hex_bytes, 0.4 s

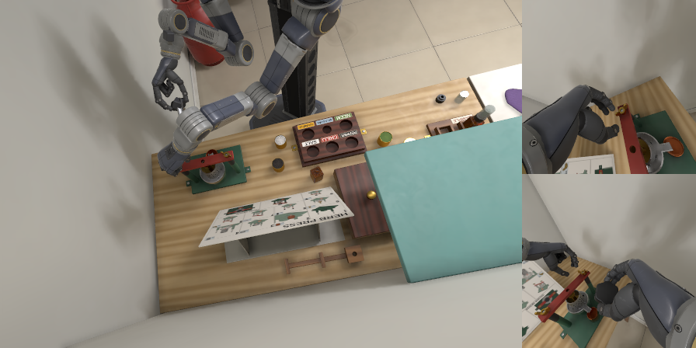R -391 729 501, 32 71 -64, -90 0 -44, 42, tips 15 18 125, 24 74 125, 6 75 126, -10 43 56, -22 42 51. L -379 769 308, -7 100 5, 93 5 36, 27, tips 16 -26 124, 24 -68 126, 7 -68 125, -10 -40 66, -21 -39 59. Base. Camera 999, -15 94 31, 99 16 0

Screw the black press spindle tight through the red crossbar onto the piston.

8908128A98D87A96DBB84800800800800800800800800800800800800800800800647A8E7769339AC506B85800800800800800800800800800800800800800800800800800800
